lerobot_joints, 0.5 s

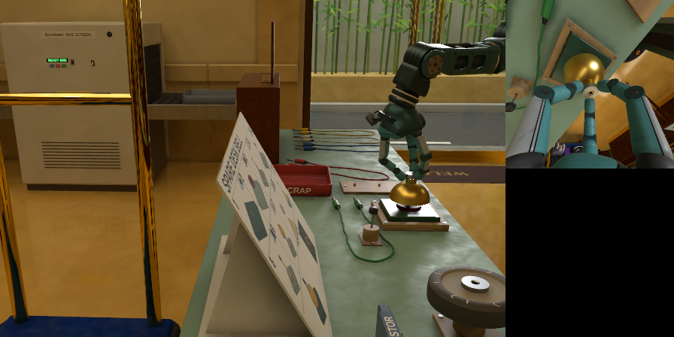R joints 29 49 41 -9 -68 -156, 556 -270 992, -17 21 -96, -60 75 27, 26, tips 0 -21 152, 19 11 153, -18 10 153. Torso joints 830. Base. Camera 1592 107 1323, -75 -59 -29, -62 78 0
{"j1.pos": 29.4, "j2.pos": 49.1, "j3.pos": 41.0, "j4.pos": -9.4, "j5.pos": -67.7, "j6.pos": -156.3, "grip.pos": 18, "thumb_x.pos": 0.0, "thumb_y.pos": -20.7, "thumb_z.pos": 152.3, "index_x.pos": 19.4, "index_y.pos": 11.2, "index_z.pos": 152.6, "middle_x.pos": -18.0, "middle_y.pos": 10.4, "middle_z.pos": 152.6, "t1.pos": 829.7, "forward.pos": 0.0, "left.pos": 0.0, "turn_left.pos": 0.0}

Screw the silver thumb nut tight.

{"j1.pos": 29.3, "j2.pos": 49.1, "j3.pos": 41.1, "j4.pos": -21.2, "j5.pos": -78.3, "j6.pos": -117.5, "grip.pos": 6, "thumb_x.pos": 0.0, "thumb_y.pos": -14.8, "thumb_z.pos": 149.4, "index_x.pos": 12.4, "index_y.pos": 7.2, "index_z.pos": 149.4, "middle_x.pos": -10.2, "middle_y.pos": 5.9, "middle_z.pos": 148.9, "t1.pos": 829.7, "forward.pos": -0.2, "left.pos": 0.0, "turn_left.pos": 0.0}
